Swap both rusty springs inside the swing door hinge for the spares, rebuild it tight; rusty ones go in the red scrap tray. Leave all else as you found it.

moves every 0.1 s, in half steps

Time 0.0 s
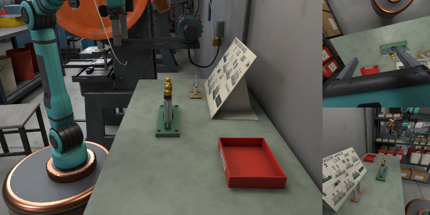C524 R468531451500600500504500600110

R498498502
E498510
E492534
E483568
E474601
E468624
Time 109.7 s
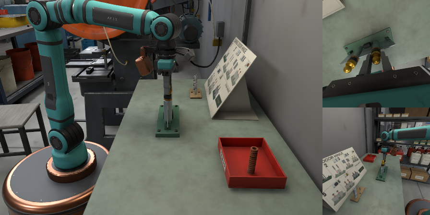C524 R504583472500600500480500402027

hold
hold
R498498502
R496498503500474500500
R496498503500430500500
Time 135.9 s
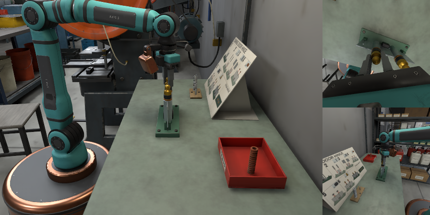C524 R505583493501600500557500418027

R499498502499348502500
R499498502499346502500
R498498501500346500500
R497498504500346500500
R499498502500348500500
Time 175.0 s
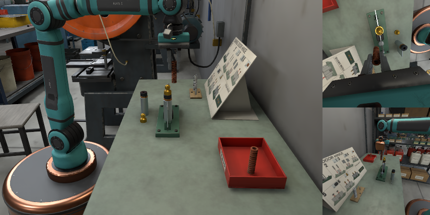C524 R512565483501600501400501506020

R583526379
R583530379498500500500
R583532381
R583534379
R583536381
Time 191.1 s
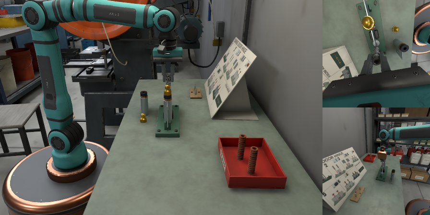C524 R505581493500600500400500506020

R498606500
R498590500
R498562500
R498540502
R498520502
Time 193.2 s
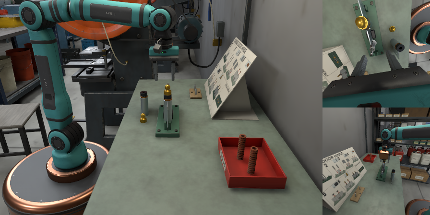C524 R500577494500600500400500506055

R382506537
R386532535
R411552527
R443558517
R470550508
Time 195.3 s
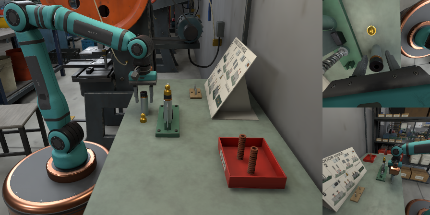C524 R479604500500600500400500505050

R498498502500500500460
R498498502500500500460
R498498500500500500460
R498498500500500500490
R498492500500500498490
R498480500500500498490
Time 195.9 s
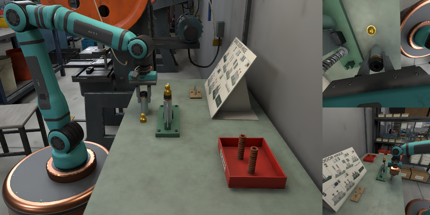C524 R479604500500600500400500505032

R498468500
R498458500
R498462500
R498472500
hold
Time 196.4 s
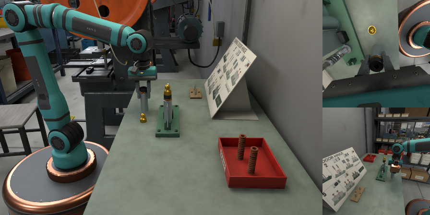C524 R479599500500600500400500505032

hold
hold
hold
R500470502
R504442500
R514408497
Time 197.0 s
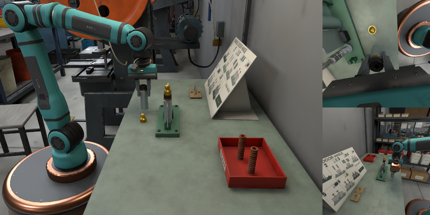C524 R479595500500600500400500505032

R528386493
R543376488
R557374483
R569380479
R579388476500502500500
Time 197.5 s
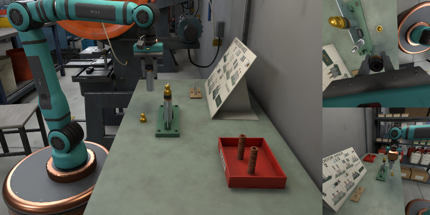C524 R488573498500600500400500505032

R585404476
R587424476
R571462480
R549496485
R526518492
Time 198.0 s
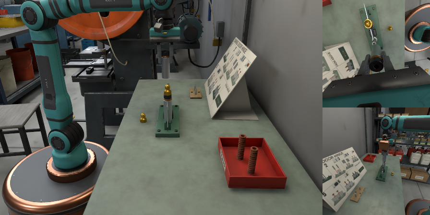C524 R502560494500600500400500506032

R510522497
R502514500
hold
hold
R498496502
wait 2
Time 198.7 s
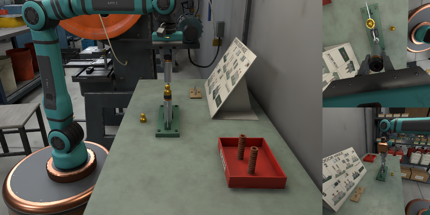C524 R505564493500600500400500506032

R498520500
R498544500
R498574500
R498586502
R498586502
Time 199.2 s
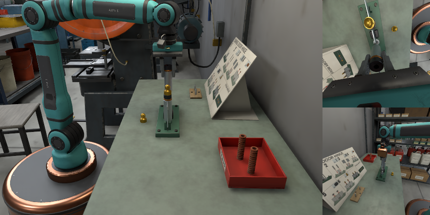C524 R505576493500600500400500506032

R498576502
R498558500
R498538500
R498518500
hold
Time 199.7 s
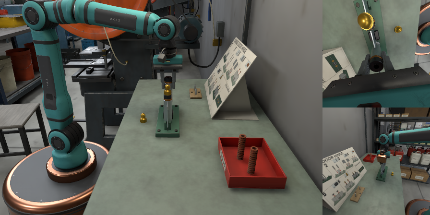C524 R505586493500600500400500506032

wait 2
R498496502
R498500502
R498504502
R498508500
R498510500
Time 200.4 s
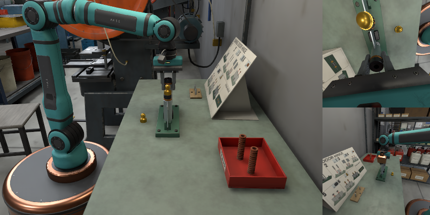C524 R505588493500600500400500506032

R498510500
R498510502
R498510502
R498510502
R498510500
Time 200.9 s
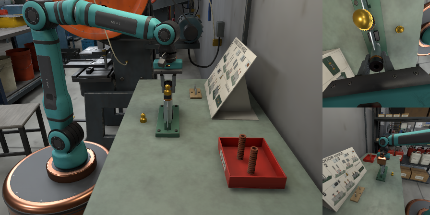C524 R505591493500600500400500506032

R498510500
R498510500
R498510502
R498510502
R498510502
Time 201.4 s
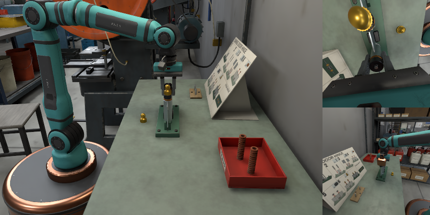C524 R505594493500600500400500506032

R498512500
R498510500
hold
hold
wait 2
R498500502500500500523
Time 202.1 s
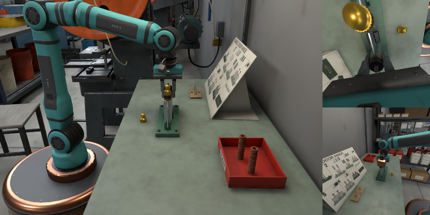C524 R505596493500600500400500506032

hold
hold
hold
R498484500
R498458500
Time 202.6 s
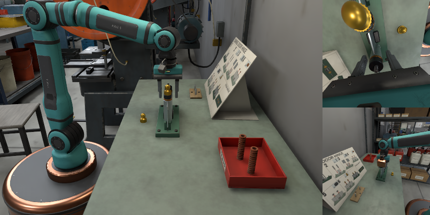C524 R505596493500600500400500506055

R496424500
R494392500
R480384495
R457396488
R429436478
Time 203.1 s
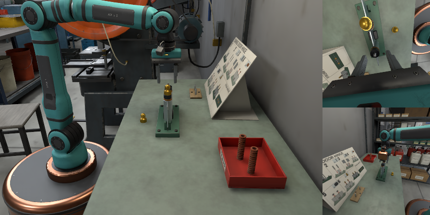C524 R503578492500600500400500506055

R402482471
R392530468
R396570470
R412598475
R433616480
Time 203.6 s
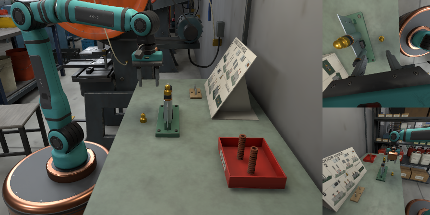C524 R484583486500600500400500506055

R455616487
R473604492
R486580497
R492554498
R496532500
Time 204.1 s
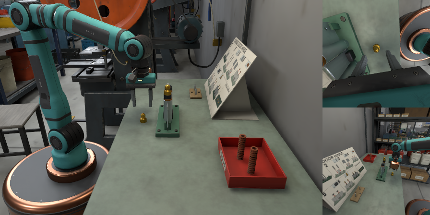C524 R478603484500600500400500506055

hold
hold
hold
hold
R498522500500500500491
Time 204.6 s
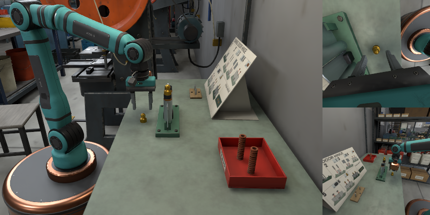C524 R478605484500600500400500506055

R500546500
R500566500
R500568500
R498554500
R498538500
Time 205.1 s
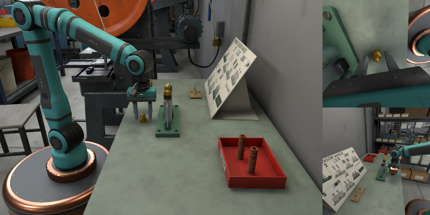C524 R478617484500600500400500506046

R498520502
hold
R498502502
hold
R498498500500500500460
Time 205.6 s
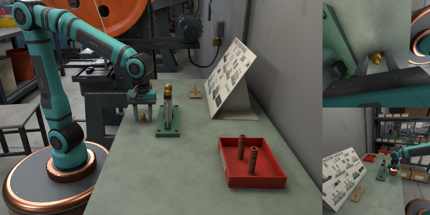C524 R478619484500600500400500506044

R498498500500500500460
R498498500500500500467
hold
R498496500
R498486500
R498474500
R498462502
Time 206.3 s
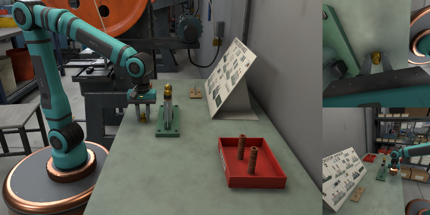C524 R478617484500600500400500506027

R498460502
R498470502
hold
hold
R498496500
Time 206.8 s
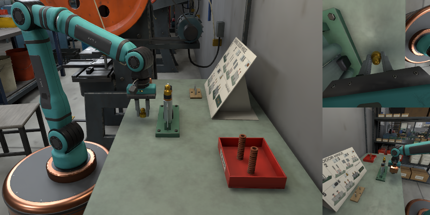C524 R478612484500600500400500506027

R498496500
hold
R500482502500498500500
R500458502500494500500
R506424504500480500500
R512394505500458500500
R526376509500440500500
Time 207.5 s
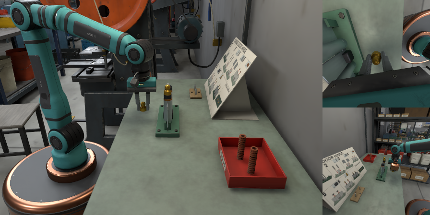C524 R479603485500600500400500497027

R542370515500426500500
R560374521500420500500
R574382527500418500500
R587398530500418500500
R597418533500418500500
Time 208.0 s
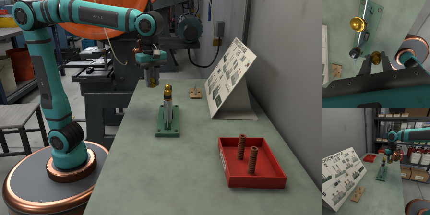C524 R491580488500600500415500447027

R592452530500422500500
R574490526500430500500
R547516515501448499500
R523526509502468499500
R508522504
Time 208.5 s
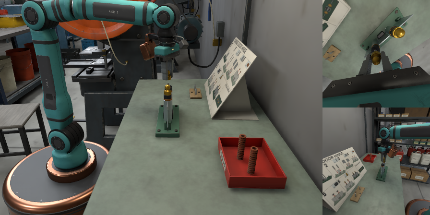C524 R504576493500600500446500416027

hold
R498504501
hold
hold
hold
R498502501
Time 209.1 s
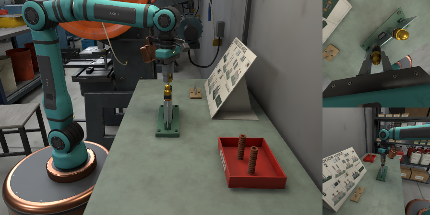C524 R505578493500600500448500415027

R498506501
R498510501
R498510501
R498510501
R498510501
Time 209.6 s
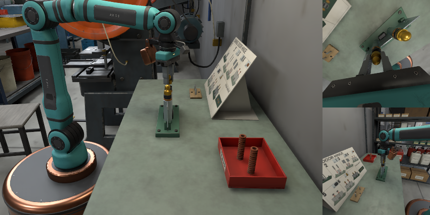C524 R505581493500600500448500415027

R498510501
R498510501
hold
R498502501
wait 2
R498498501499514498500
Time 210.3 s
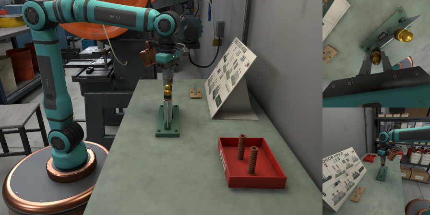C524 R505582493500600500448500415027

R498496501499536498500
R498496501499574498500
R498496501500608500500
R498496501500632500500
R497496500500642500500
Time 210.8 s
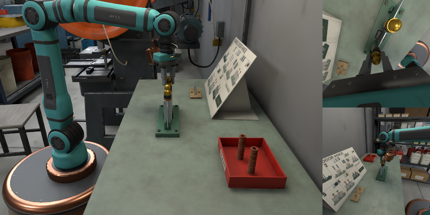C524 R505582493500600500413500450027

R497496501500646500500
R497496501500646500500
R498496502500648500500
R498496502500648500500
R498496501500648500500
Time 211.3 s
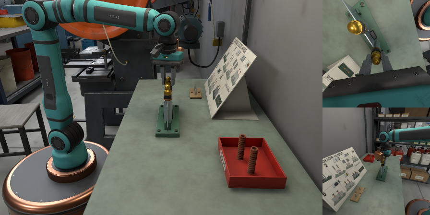C524 R505582493500600500411500546027

R496496502500648500500
R497496503500648500500
R497496500500648500500
R497496501500648500500
R498496501500648500500
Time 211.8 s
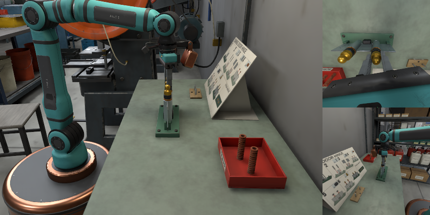C524 R505582493500600500492500600027

R498496502500648500500
R498496502500648500500
R499496503500648500500
R498496501500648500500
R499496501500648500500
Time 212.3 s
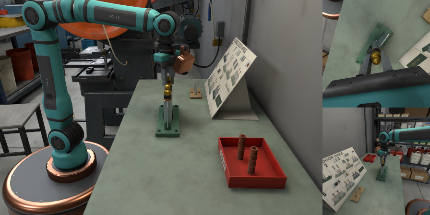C524 R505582493500600500580500560027

R499496502500648500500
R497496501501648498500
R498496501500648498500
R498496502500648498500
R498496502500648500500
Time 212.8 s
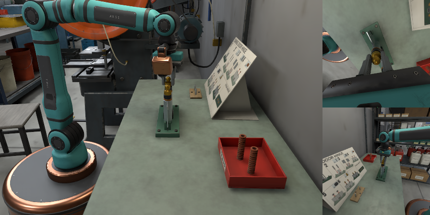C524 R505582493500600500593500464027

R498496501500648500500
R498496501500648500500
R499496501500648500500
R499496502500640500500
R497496501500602500500
